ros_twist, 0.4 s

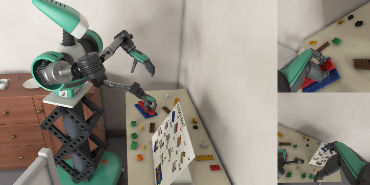R 429 40 1136, 0 0 -100, 100 0 0, 96, tips 15 -12 123, 21 106 124, 4 106 125, -13 107 122, -28 104 102. L 436 220 761, 0 1 -100, -76 -64 -1, 26, tips 15 -26 124, 23 -67 125, 7 -67 125, -10 -43 56, -22 -42 51. Base. Camera 719 -1123 1700, -23 84 -50, 97 25 -2

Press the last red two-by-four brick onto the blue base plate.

right_twist: {linear: {x: 0.000, y: 0.000, z: 0.000}, angular: {x: 0.00, y: 0.00, z: 0.00}}
right_gripper: {position: 0.096}
right_thumb: {thumb_x: 0.000, thumb_y: 0.000, thumb_z: 0.000}
right_index: {index_x: 0.000, index_y: 0.000, index_z: 0.000}
right_middle: {middle_x: 0.000, middle_y: 0.000, middle_z: 0.000}
right_ring: {ring_x: 0.000, ring_y: 0.000, ring_z: 0.000}
right_little: {little_x: 0.000, little_y: 0.000, little_z: 0.000}
left_twist: {linear: {x: -0.011, y: 0.010, z: -0.019}, angular: {x: -0.02, y: -0.01, z: 0.02}}
left_gripper: {position: 0.010}
left_thumb: {thumb_x: 0.000, thumb_y: 0.000, thumb_z: 0.000}
left_index: {index_x: 0.000, index_y: 0.000, index_z: 0.000}
left_middle: {middle_x: 0.000, middle_y: 0.000, middle_z: 0.000}
left_ring: {ring_x: 0.000, ring_y: 0.000, ring_z: 0.000}
left_little: {little_x: 0.000, little_y: 0.000, little_z: 0.000}
cmd_vel: {linear: {x: 0.000, y: 0.000}, angular: {z: 0.000}}
